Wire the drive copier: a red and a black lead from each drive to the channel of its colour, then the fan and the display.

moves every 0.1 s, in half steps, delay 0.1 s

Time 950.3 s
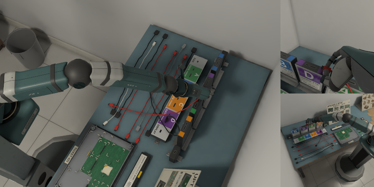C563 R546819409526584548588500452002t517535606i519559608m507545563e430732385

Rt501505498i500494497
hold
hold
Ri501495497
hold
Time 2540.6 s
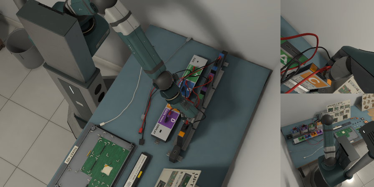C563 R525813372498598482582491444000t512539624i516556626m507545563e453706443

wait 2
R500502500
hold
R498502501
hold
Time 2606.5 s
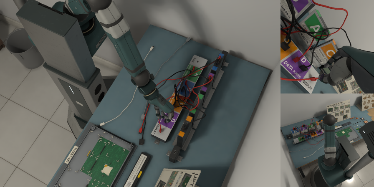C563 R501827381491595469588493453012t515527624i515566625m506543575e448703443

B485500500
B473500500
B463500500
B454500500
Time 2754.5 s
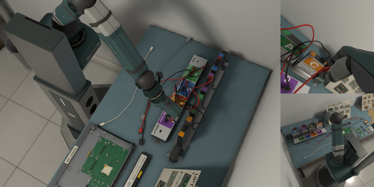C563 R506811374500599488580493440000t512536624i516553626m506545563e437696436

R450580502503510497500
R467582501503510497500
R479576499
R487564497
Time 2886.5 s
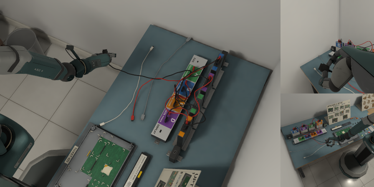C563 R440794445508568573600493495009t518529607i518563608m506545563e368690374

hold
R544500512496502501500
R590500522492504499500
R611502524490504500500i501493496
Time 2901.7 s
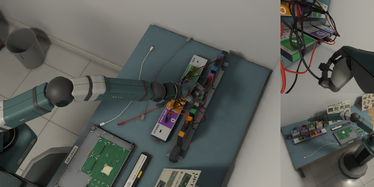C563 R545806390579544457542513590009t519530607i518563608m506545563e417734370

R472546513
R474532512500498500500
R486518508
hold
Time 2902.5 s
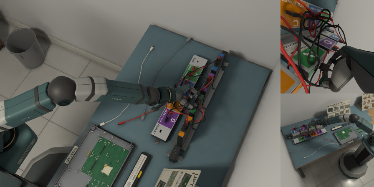C563 R540814392579544458541513590009t518530607i518563608m506545563e417735371

R499500498505504506500
R500502500504502505500
R500502500502502503500
hold
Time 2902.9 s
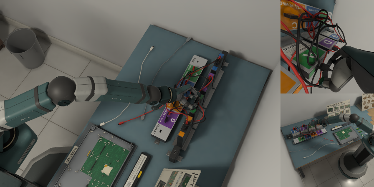C563 R540814392577548458542512590009t518530607i518563608m506545563e417735371

R500500500
hold
Rt501505498
R504496502509504498500i501493497
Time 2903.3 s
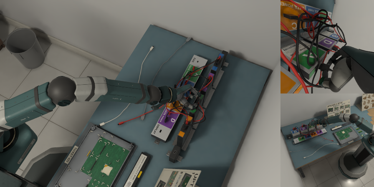C563 R540814392577548458542512590009t518530607i518563608m506545563e417735371

R508492504519510498500
R508498504521510494500
R506504501517506492500
R499508496510504493500
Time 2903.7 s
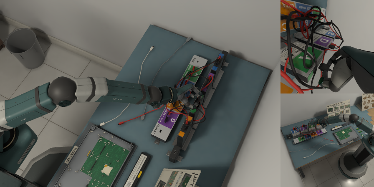C563 R541814393576551460548499588009t518530607i518563608m506545563e417736371

R494504492
R485502486502502499500
R480500480503504498500
R475502476
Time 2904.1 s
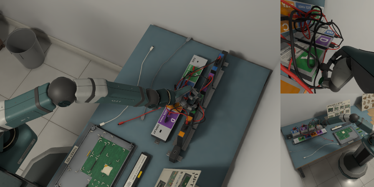C563 R538815390576551460549495587009t518530607i518563608m506545563e417734370

R475500476500502500500
R476500475500502500500
R480500477500502500500
R493500490498500501500
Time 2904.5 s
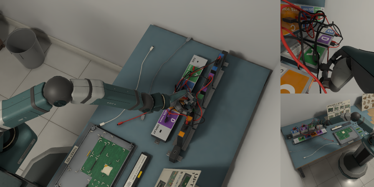C563 R533815385576550458551495586009t518530607i518563608m506545563e415729368

R508498507495498504500
R527492522490494507500
R539486531486490511500
R530492530483490510500
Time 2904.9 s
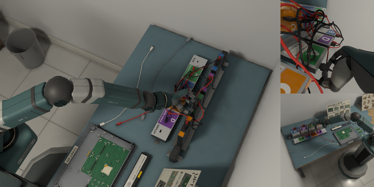C563 R538813389575551458548503588009t518530607i518563608m506545563e416732370

R514502525486490508500t500507497i502492497
R502506513t500508497i502491496
R499502506498498501500t499505497i501493497
hold
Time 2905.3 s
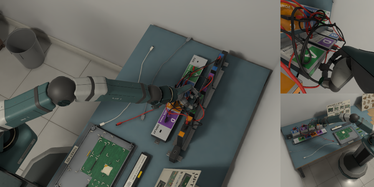C563 R540814392575551458544510589008t518530607i518562608m506545563e417734371

hold
Rt500505498
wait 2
R500500500498498497500
R500500500496496495500
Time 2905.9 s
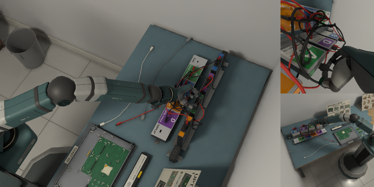C563 R540814392575551458544510589009t518530607i518562608m506545563e417734371

R500502500496496495500
R500502500496498495500
R500502500498498497500
hold
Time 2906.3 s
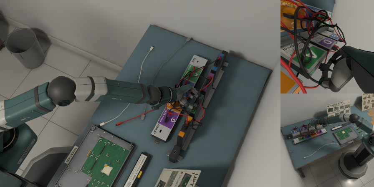C563 R540814392577547458542512590009t518530607i518562608m506545563e417735371

hold
R500502500
R500504500
R499506498
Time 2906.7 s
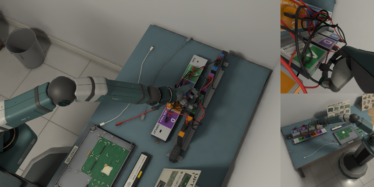C563 R540814392578547458542512590009t518530607i518562608m506545563e417735371

hold
R496502498
R496502495
R496500495
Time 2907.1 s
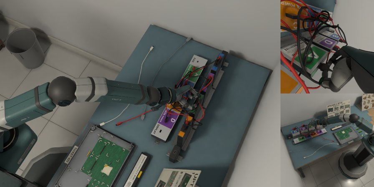C563 R539815392577547458542512590009t518530607i518562608m506545563e417735371

R498498497500500500500
R499500498
R500500500
R500500503
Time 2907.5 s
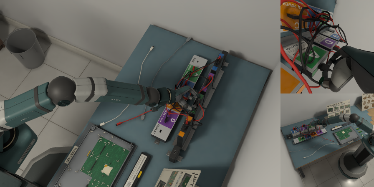C563 R539815391577547457542512590009t518530607i518562608m506545563e417734371

R501500504
R501500504
R502500506
hold
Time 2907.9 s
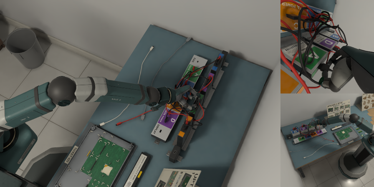C563 R539815392578547458542512590009t518530607i518562608m506545563e417735371

R502500503
R502500503
R502500503
Rt500506497i501492497
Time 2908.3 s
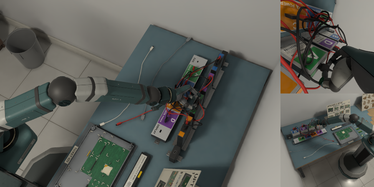C563 R540815392578547458542512590009t518530607i518562608m506545563e417735371

R501502502500500500500t501508496i502491496
Rt501509496i502490496
Rt501510495i502489495
Rt501512495i502488494
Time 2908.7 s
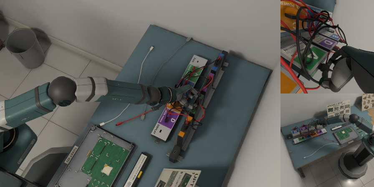C563 R540815393578547458542512590009t518530607i518562608m506545563e417735371

R500502500503502498500
R500502500506504495500
R499504498511504494500
R499504498511504494500
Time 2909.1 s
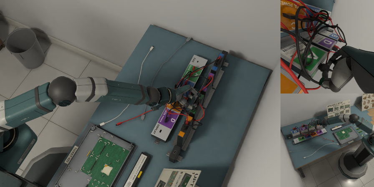C563 R540815392578547458544507590008t517530607i518562608m506545563e417735371

R499504498511504494500
R499506498509504496500
R500506500505502496500
hold
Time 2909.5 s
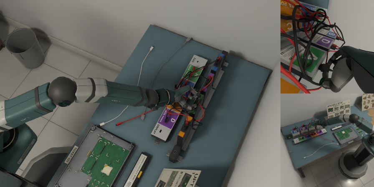C563 R539815392579547459546500589008t516530607i518562608m506545563e417735371

hold
R501504502497498502500
R502502503494498505500
R504502505495498506500
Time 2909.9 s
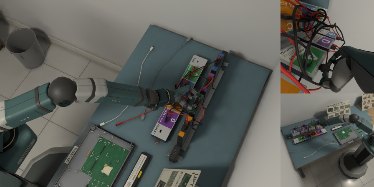C563 R539815392578547459545502589008t516530607i518562608m506545563e417735371

R505502504496498505500
R504504505
hold
hold
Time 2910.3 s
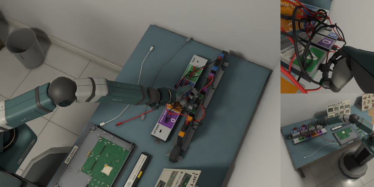C563 R540815393577548459545505589008t516530607i518562608m506545563e417736371

R500506503505502496500t502512494i502488494
R498506501511504494500t502513494i502487494
R500506500512504493500
R500508500512504493500
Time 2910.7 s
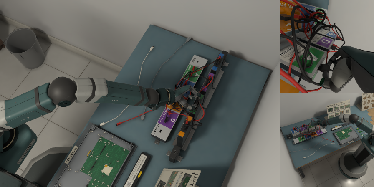C563 R540815392578548460547498588008t515530607i518562608m506545563e417736371

hold
hold
hold
R501508502503502498500t505517491i504484491
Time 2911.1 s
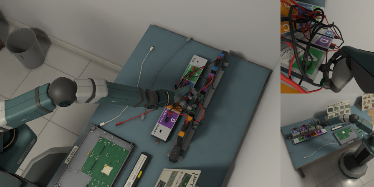C563 R539815392578548460548495588008t515530607i518562608m506545563e417736371

R500510500506502495500t505518490i504483490
R500512500507502492500
R500512500505502494500i504482490
R501512502505502496500
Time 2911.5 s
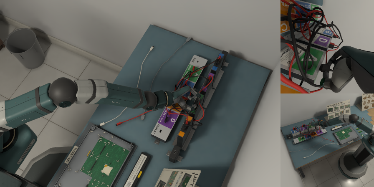C563 R539816392580546461548489587008t515530607i518562608m506545563e418737371

R501512502
hold
hold
R501514502500500500500t505525485i505477484
R501516502t506528483i506475482
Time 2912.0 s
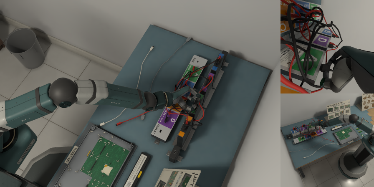C563 R539816392580546462549487586008t515530607i518562608m506545563e418737371

R501518502502500499500t506528482i506474481
R501520502
R501522502502500499500
R501524502502500499500
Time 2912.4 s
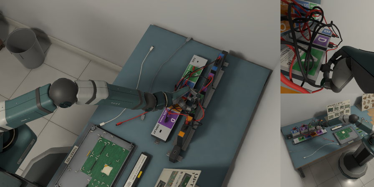C563 R539816392581545462549486586008t514531607i518562608m506545563e418737371

hold
R501522504
hold
hold
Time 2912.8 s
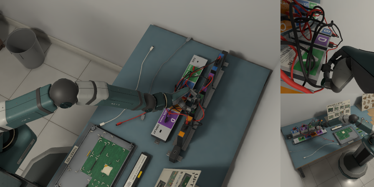C563 R539816392581545462549484586007t513531607i518562608m506545563e418738371

hold
hold
R501522504
R501524504497498500500
R501526504
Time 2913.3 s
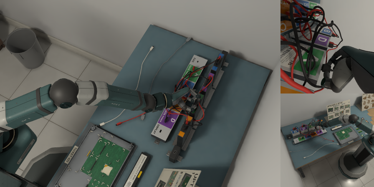C563 R539816392581544462549484586007t513531607i518562608m506545563e418738371

R501528504
R501528504497498502500
R498526501
R500526500
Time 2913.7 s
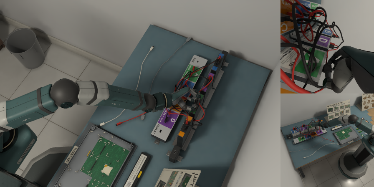C563 R539817392582543462548485586005t510533605i518562608m506545563e418739371

hold
Rt511524486
hold
R500524500498500501500
R499526498504502499500
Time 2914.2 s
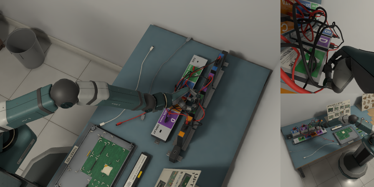C563 R539817392582543462548485586005t510533605i518562608m506545563e418739371

R499526496508502497500
R499526496509502496500
R499526496511502494500
R499526496
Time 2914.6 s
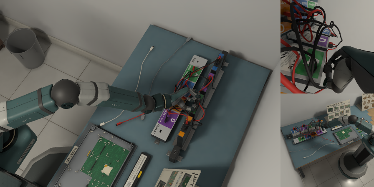C563 R539818392583542464549476584004t509534604i518562608m506545563e419740371

hold
hold
R499528496506502498500
R498530494511502494500
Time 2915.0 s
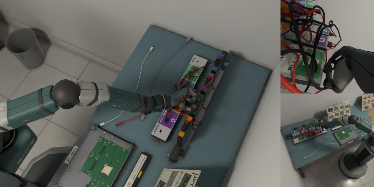C563 R539818392584542464549473583004t509534604i518562608m506545563e419741371

R500532493512502493500
R498532494511502494500
R498530494506502498500
hold
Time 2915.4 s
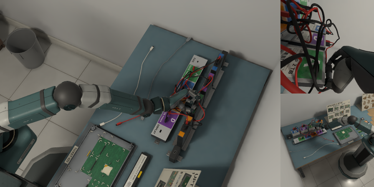C563 R539818392585540467548463580004t508534604i518563608m506545563e420743371

hold
R499522496495500504500t511520489i505475484
R502514499492500506500t511518491i505477486
R503508500488498507500t511517492i504478487
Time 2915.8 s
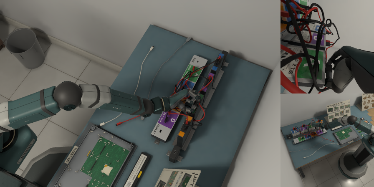C563 R539818392585541466549466580004t509534604i518563608m506545563e420742371

R504502502484498509500t510516492i504479488
R506498501482496509500t509516493i504480489
R506494501482496509500t508516492
R506492501485498506500t507516492i503481489
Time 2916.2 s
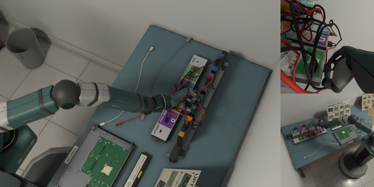C563 R539817392583542463549479585006t513532606i518562608m506545563e419739371

R506490501491498504500t506516492i503482490
hold
hold
R503496500t504516492
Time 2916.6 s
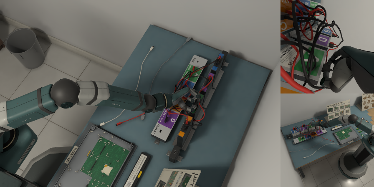C563 R539817392582542462548484586007t515531607i518562608m506545563e418738371

R502498499t504512494i502488493m500500502
Rt503502499i500498497m500499507
Rt502496500i499505499m500500508
Rt502495500i499506499m500500506
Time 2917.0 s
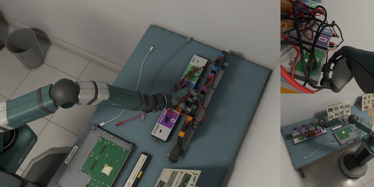C563 R539817392582542462548484586009t516530607i518564608m506544569e418738371

Rt502495500i499506500m500500506
Rt502496500
Ri500501500
Rt500500499i500499500
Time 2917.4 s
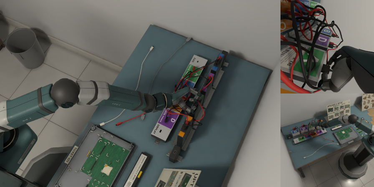C563 R540817392582542462548484586017t518524607i517569607m506544574e418738371

Rt499501500
Rt499502500
hold
hold
R499500498
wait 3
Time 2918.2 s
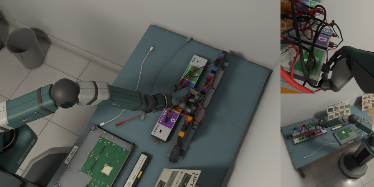C563 R540817391582542462548484586015t517526607i517568607m506544574e418738371

R489488506
R477474510501498502500
R465460517501496502500
R454450522t499493500i499507500
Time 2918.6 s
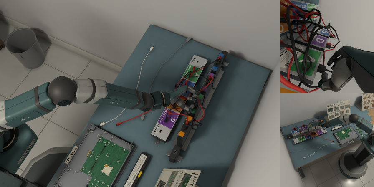C563 R535812394582543463547483586015t517526607i517568607m506544574e416732371

R439442526502494499500t498486505i498514505
R425438527503494500500
R411446522505494504500
R405460517509496506500
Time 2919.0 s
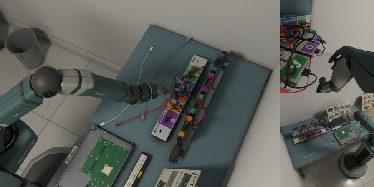C563 R520800399584544468544482588034t515513611i515581612m506544575e405715372

R414478502519502508500
R428494491528506514500
R443504488532510519500
R455506487533512517500
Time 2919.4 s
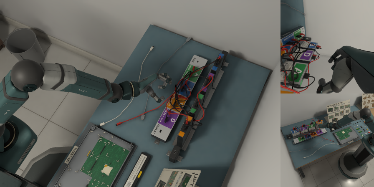C563 R503798399578556474549471582036t515512612i515582612m506544575e396705371

R461508485532512516500
R461510485532512516500
R461508485532514516500
R461508485532514516500
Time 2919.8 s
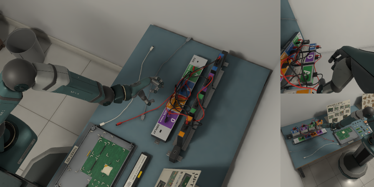C563 R494800396569570482560459568036t515512612i515582612m506544575e393701369

R462508486530514517500
R462508486530514517500
R460504487531514514500
R459504486531516514500
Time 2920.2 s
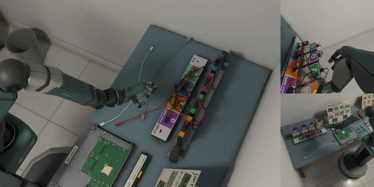C563 R485802394559581493572452551036t515512612i515582612m506544575e389698367

R459504486531516514500
R460506487531516514500
R460504487531516514500
R458504487529516515500
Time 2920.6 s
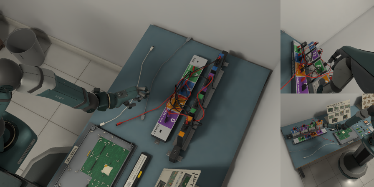C563 R476803392550586506582451530036t515512612i515582612m506544575e385695365

R458502487529516515500
R458504487531518514500
R460502487531518514500
R460502487530518513500
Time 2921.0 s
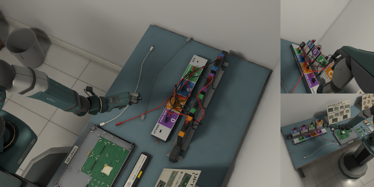C563 R467804390542588520589456508036t515512612i515582612m506544575e380692363

R459502489530518513500
R458502487528518514500
R459500486528518514500
R459500486530520513500
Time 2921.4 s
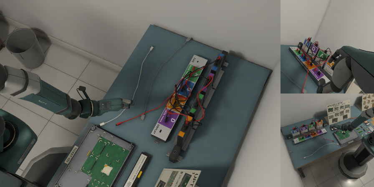C563 R458804387537586534593465487036t515512612i515582612m506544575e376690361

R459500486530520513500
R464502489527518512500
R480502493516512508500
R493502498505504504500
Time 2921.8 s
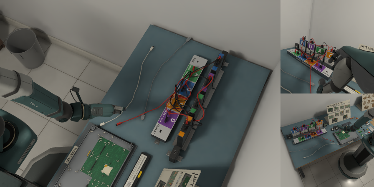C563 R451804386536582545592476470036t515512612i515582612m506544575e372688360

hold
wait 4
R501500502
hold
hold
